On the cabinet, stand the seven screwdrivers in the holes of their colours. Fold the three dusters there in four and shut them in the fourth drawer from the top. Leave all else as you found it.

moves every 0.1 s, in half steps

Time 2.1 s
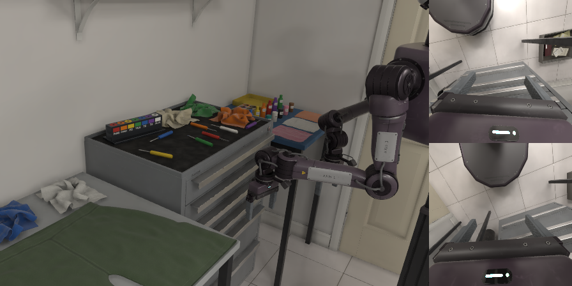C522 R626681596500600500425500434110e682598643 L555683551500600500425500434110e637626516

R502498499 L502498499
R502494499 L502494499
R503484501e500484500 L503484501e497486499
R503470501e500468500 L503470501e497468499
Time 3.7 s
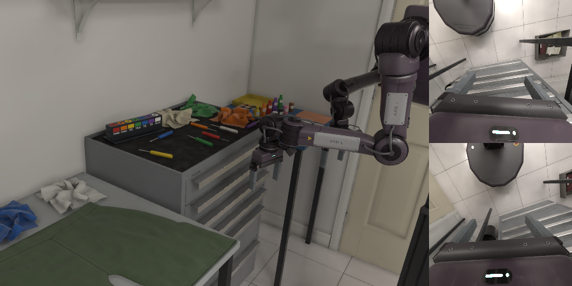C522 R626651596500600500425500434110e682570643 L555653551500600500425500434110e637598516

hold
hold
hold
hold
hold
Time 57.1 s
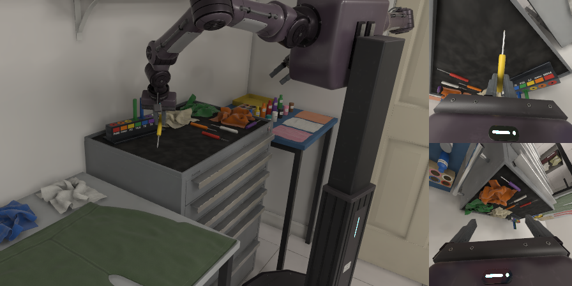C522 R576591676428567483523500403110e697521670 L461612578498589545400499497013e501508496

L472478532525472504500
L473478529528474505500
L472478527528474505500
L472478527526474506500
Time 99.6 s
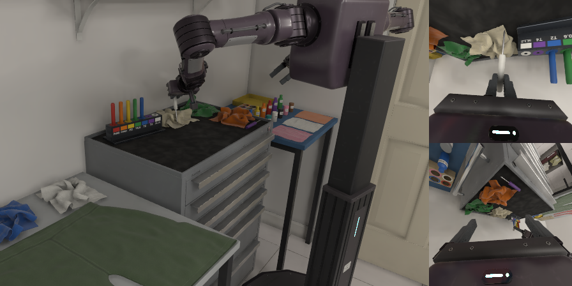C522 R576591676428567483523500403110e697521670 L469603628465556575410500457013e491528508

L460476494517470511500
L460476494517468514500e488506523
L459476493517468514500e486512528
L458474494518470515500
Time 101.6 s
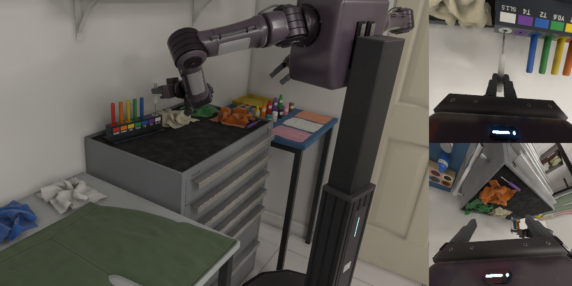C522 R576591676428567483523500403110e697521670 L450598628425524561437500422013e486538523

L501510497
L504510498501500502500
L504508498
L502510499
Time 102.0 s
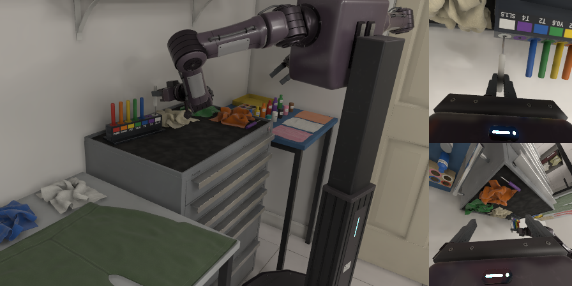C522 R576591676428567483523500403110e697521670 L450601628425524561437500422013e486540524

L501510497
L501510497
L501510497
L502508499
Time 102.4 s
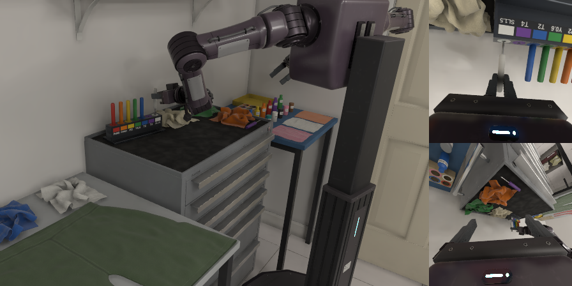C522 R576591676428567483523500403110e697521670 L450603628424524561437500422013e486541525

L504508498
L504510498
L501510497
L501510497
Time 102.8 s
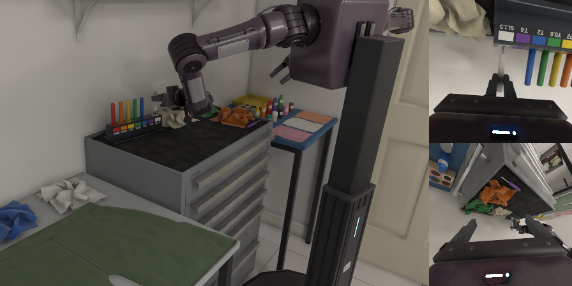C522 R576591676428567483523500403110e697521670 L450606628424524561437500422013e486542526

L502510499
L502508499
L502508499
L501508497
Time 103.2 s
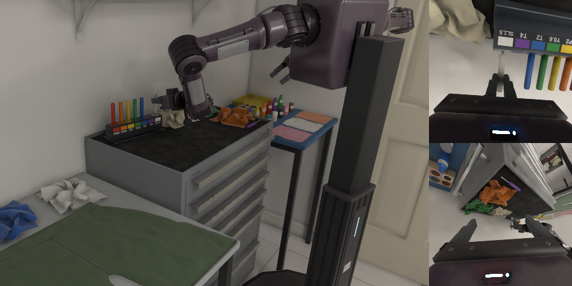C522 R576591676428567483523500403110e697521670 L450608628424524561437500422013e487544527

L501508497
hold
L504502498
hold
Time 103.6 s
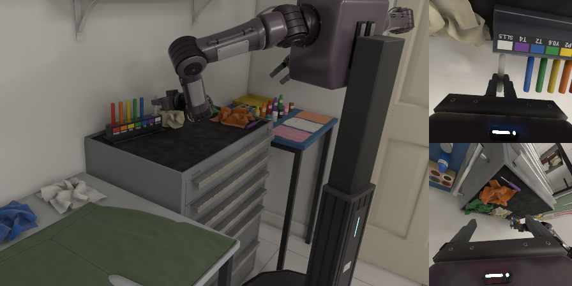C522 R576591676428567483523500403110e697521670 L450609628424524561437500422013e487544528

L501498497
Le497494506
hold
hold
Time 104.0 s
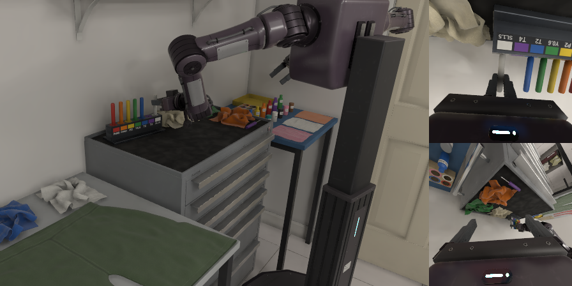C522 R576591676428567483523500403110e697521670 L450610628424524561437500422013e486544528

hold
L502498499500500500510
L502498499500500500508
hold
hold
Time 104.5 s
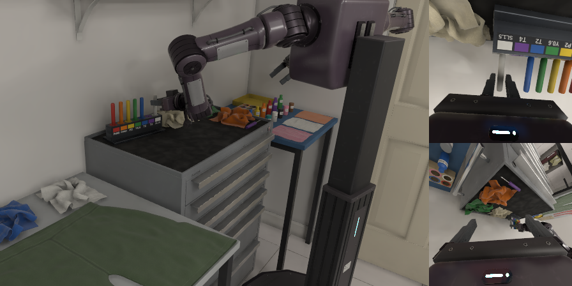C522 R576591676428567483523500403110e697521670 L450610628424524561437500422021e486544529

hold
hold
hold
hold
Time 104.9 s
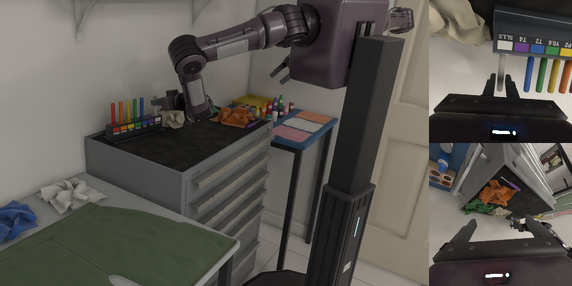C522 R576591676428567483523500403110e697521670 L450610628424524561437500422021e486544529

L524492482499502498503
L546486468496504497500
L553488471492514493500
L551494485487524489500
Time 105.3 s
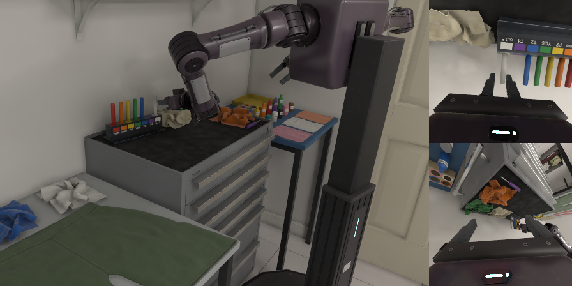C522 R576591676428567483523500403110e697521670 L459608623431530565431499427024e487540522

L546502497485530485500
L540508506484530484500
L534508508482530485500
L533508507482532487500
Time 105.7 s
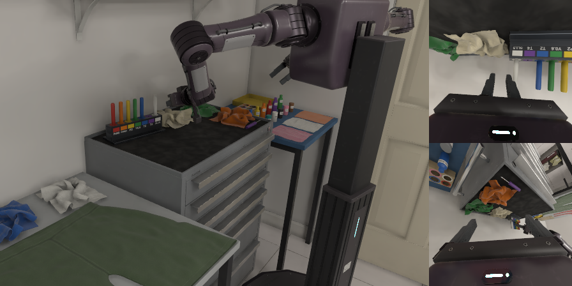C522 R576591676428567483523500403110e697521670 L467609624448544573418499443024e489532512

L536508503480532488500
L536506503478530489500
L536506503479530491500
L535508501479530491500
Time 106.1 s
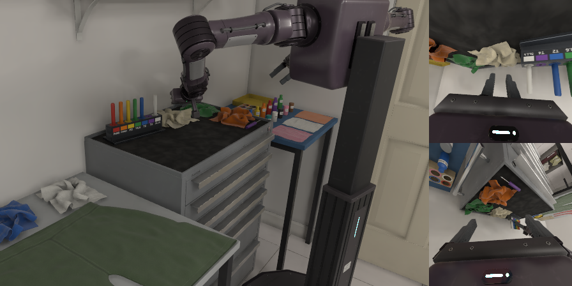C522 R576591676428567483523500403110e697521670 L476611625473560575406499466024e491528508

L533508502480532493500
L531506503479532495500
L533508502479532495500
L533506502480532497500e484492529
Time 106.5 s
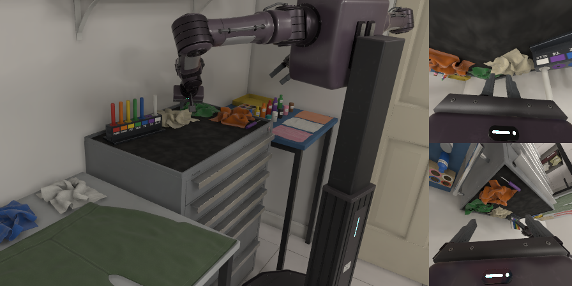C522 R576591676428567483523500403110e697521670 L482613626493572569400499491024e490527511

L532506500479532500500
L530504501479532500500
L530506501482534501500
L530504501485534502500
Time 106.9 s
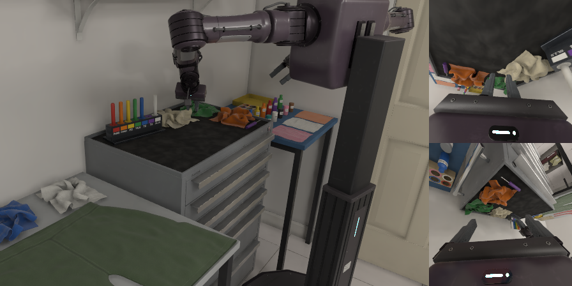C522 R576591676428567483523500403110e697521670 L489614627509582557401499516024e486526518

L530504501486534503500
L529504502484534504500
L529504502486534503500
L528504501489536504500
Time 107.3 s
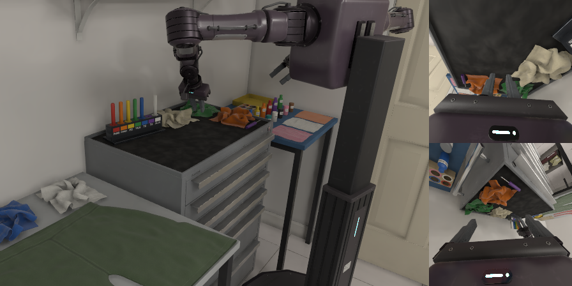C522 R576591676428567483523500403110e697521670 L495615628519587545408500539024e483525527

L528504501491536505500e490488544
L526502502493536504500
L526502502493536504500
L526504502494536506500
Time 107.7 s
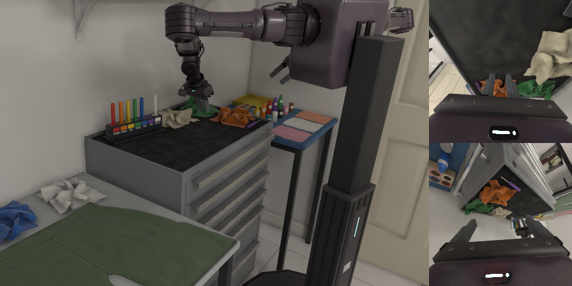C522 R576591676428567483523500403110e697521670 L500616628527590533423500563024e481523536

L526504502494536506500
L526504502494536506500
L524504503495536507500
L524502503496536509500
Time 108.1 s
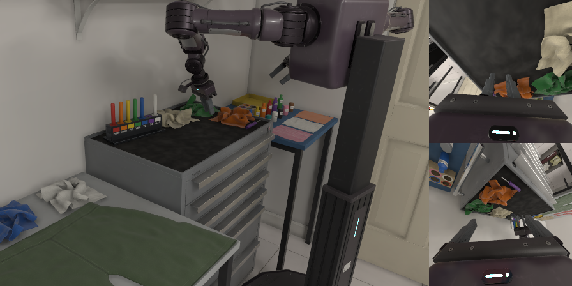C522 R576591676428567483523500403110e697521670 L506617629530593521443500582024e481522546

L524502503495536507500e500484555
L523502501497538506500
L522502502498538508500
L520504503498534508500
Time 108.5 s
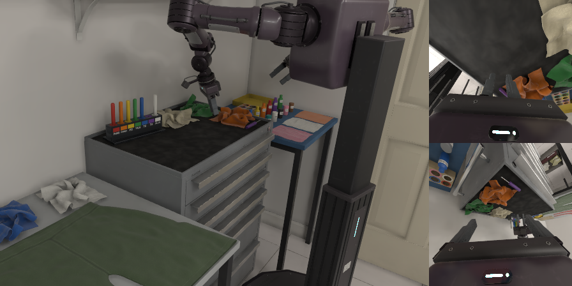C522 R576591676428567483523500403110e697521670 L511618630529595508473500596024e482519557

L512502500498520505500
hold
L501498497
hold
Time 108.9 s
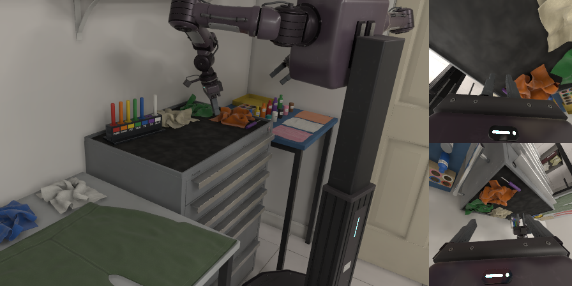C522 R576591676428567483523500403110e697521670 L512618631528596506478500598024e482518560

hold
hold
L501500497
L498500496
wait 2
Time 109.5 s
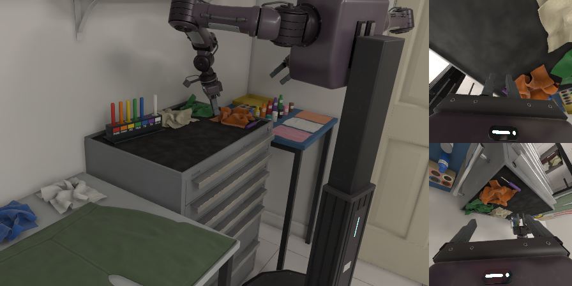C522 R576591676428567483523500403110e697521670 L512619631528596506478500598024e482518560

hold
L511502499499516503500
L520504503499532507500
L522504506500536509500
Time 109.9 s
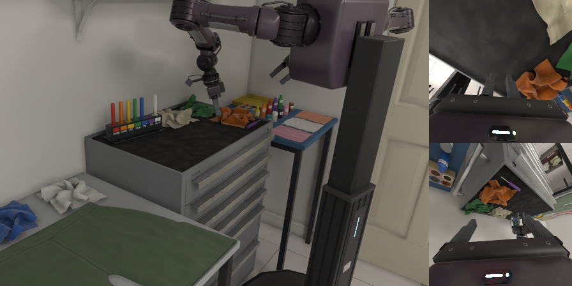C522 R576591676428567483523500403110e697521670 L514619631526597503490500599024e483518564

L522502506499536507500
L521502505499538507500
L521504505502538508500e518488545
L521504505502536508500e515486540
